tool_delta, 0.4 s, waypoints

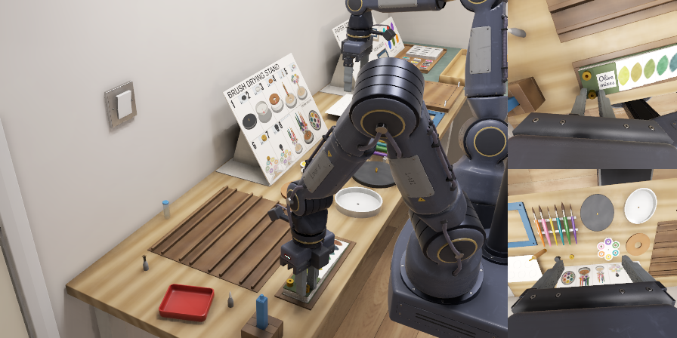R 280 519 1447, 0 100 0, -51 0 -86, 110. L 96 755 854, 0 100 0, 76 0 65, 21. Camera 790, -1 48 87, 100 2 0

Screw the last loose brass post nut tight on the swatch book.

L500500499500501427500
